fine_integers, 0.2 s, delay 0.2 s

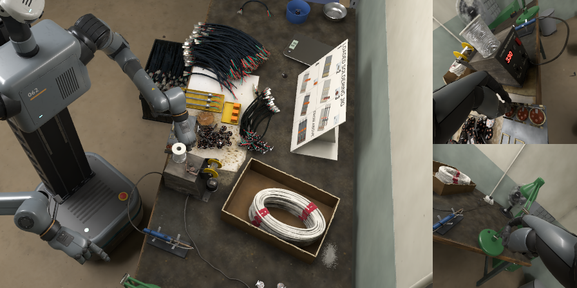R 528 -266 955, 26 5 -96, 94 20 26, 0, tips 35 77 94, 30 110 120, 6 40 64, -13 37 60. L 413 284 789, 0 0 -100, -93 38 0, 0, tips 17 -40 123, 24 -53 125, 6 -45 67, -13 -41 60. Base. Camera 1079 -409 2322, -32 44 -84, 76 64 4
52803,-26616,95517,18623,22954,3080,0,3546,7727,9436,2955,11028,12049,560,4034,6439,-1299,3738,5964,41309,28372,78900,17488,-26070,-53,0,1650,-4013,12315,2398,-5270,12465,560,-4459,6659,-1336,-4137,5960,0,0,0

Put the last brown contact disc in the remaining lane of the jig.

52846,-26582,95515,18617,22952,3074,0,3518,7748,9484,2976,11028,11991,560,4071,6470,-1278,3713,5958,41456,28265,77874,17497,-26074,-53,0,1755,-4434,12207,2394,-4865,12293,560,-4359,6759,-1353,-4175,5923,-3,0,0
